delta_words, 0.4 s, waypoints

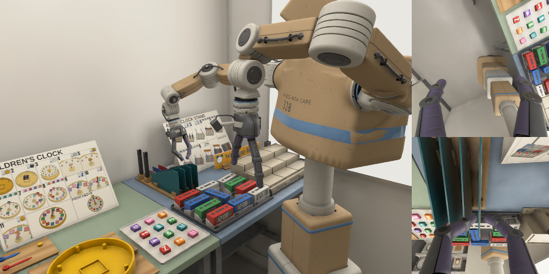R -117 487 1320, 23 94 -25, 74 -1 67, 14, tips 0 -15 146, 0 15 147. L 90 297 698, 0 100 0, -30 0 95, 126, tips 0 75 146, 0 -74 147. Base. Camera 636, -1 29 96, 100 3 0

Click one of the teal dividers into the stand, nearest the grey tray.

R left 5 down 23 away 4 ccw 1 open 1t500500500i500500500 L right 0 tipaway 0 B500500500
